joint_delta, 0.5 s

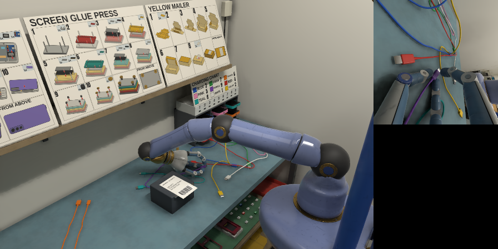R joints -16 77 9 47 -44 111 -151, 536 20 19, -45 -76 -46, -86 24 44, 17, tips 0 -15 146, 16 10 146, -13 8 147. Torso joints 460. Base. Camera -132 875 759, 59 -67 -45, -75 -66 0

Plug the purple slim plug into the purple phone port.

R500487500508500504497483t500504499i494496498m506495497 B500500500
